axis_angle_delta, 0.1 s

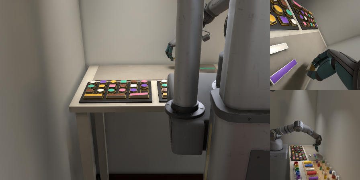R 536 139 52, 24 4 -97, -16 99 0, 19, tips 12 23 104, 17 53 106, 4 54 105. Base. Camera -618 224 430, 91 7 -42, 7 -100 -2

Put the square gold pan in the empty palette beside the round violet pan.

position: -3.2 1.6 0.4; rotation: 0.02 0.04 -1.00 12.0; gripper: 0.4; thumb: 0.1 1.1 -0.3; index: 0.0 -0.8 -0.2; middle: 0.0 -0.4 -0.1
base: 0.0 0.0 0.0
